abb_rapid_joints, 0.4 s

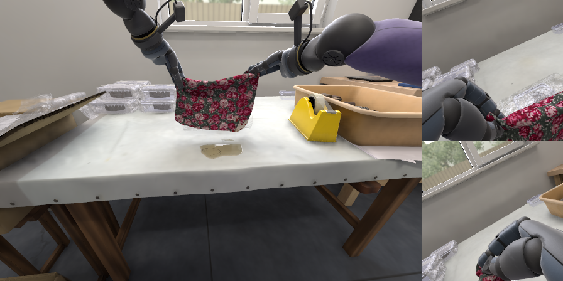R joints 66 39 -56 96 18 -44 124, 714 -173 957, 55 73 -39, 80 -60 -1, 0, tips 18 39 106, 26 42 107, 7 42 107. L joints 109 12 -107 61 81 -44 67, 722 31 927, 2 -34 -94, -100 -3 -1, 0, tips 16 -35 105, 26 -41 107, 7 -41 107. Torso joints 245. Head -6 27. Camera 263 -9 987, 88 -9 -47, -10 -100 0
T_ROB_R: MoveAbsJ [66.5,39.0,-55.6,95.5,18.4,-44.4,123.9], vmax, fine, tool0;
T_ROB_R: g_MoveTo 0.0;
T_ROB_R: Set_thumb [17.7,39.0,105.8];
T_ROB_R: Set_index [26.3,41.9,107.4];
T_ROB_R: Set_middle [7.2,41.9,107.5];
T_ROB_L: MoveAbsJ [108.5,12.0,-107.0,61.2,80.7,-43.9,67.1], vmax, fine, tool0;
T_ROB_L: g_MoveTo 0.0;
T_ROB_L: Set_thumb [15.9,-34.9,105.3];
T_ROB_L: Set_index [26.3,-41.5,107.2];
T_ROB_L: Set_middle [7.2,-41.5,107.2];
Set_torso [245.0];
Set_head [-5.6,27.5];

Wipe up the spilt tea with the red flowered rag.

T_ROB_R: MoveAbsJ [63.1,39.4,-54.9,97.6,15.1,-44.3,125.6], vmax, fine, tool0;
T_ROB_R: Set_thumb [21.8,72.4,86.2];
T_ROB_R: Set_index [26.3,18.5,90.9];
T_ROB_R: Set_middle [7.2,27.6,98.9];
T_ROB_L: MoveAbsJ [106.0,11.7,-110.5,62.6,76.9,-40.0,72.2], vmax, fine, tool0;
T_ROB_L: Set_thumb [21.4,-67.1,86.5];
T_ROB_L: Set_index [26.3,-18.3,90.6];
T_ROB_L: Set_middle [7.2,-27.3,98.6];
Set_torso [246.2];
